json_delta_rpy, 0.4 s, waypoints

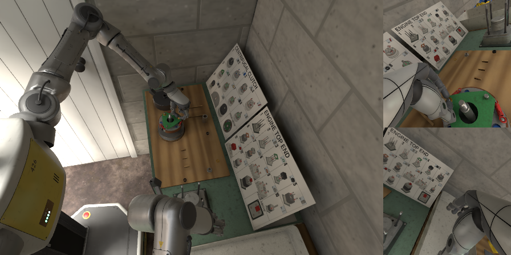R 554 -96 310, 0 0 -100, 100 0 0, 104, tips 9 -10 133, 25 112 135, 7 113 135, -11 113 131. L 521 454 105, -7 -14 -99, -87 50 -1, 0, tips 18 -39 123, 19 -63 124, 7 -47 74, -11 -45 65. Base. Camera 511 -262 1041, 6 57 -82, 100 -7 2

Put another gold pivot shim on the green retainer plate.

{"right": {"position": {"x": 0.1, "y": -0.4, "z": -0.1}, "rotation": {"roll": 0.1, "pitch": -0.1, "yaw": 0.0}}, "left": {"position": {"x": -0.5, "y": -0.5, "z": 2.6}, "rotation": {"roll": 0.4, "pitch": 0.0, "yaw": 0.4}, "thumb": {"thumb_x": 0.0, "thumb_y": 0.9, "thumb_z": 0.0}, "index": {"index_x": 0.0, "index_y": -1.0, "index_z": 0.0}, "middle": {"middle_x": -0.1, "middle_y": -0.1, "middle_z": 0.0}, "ring": {"ring_x": 0.0, "ring_y": 0.0, "ring_z": -0.1}}}
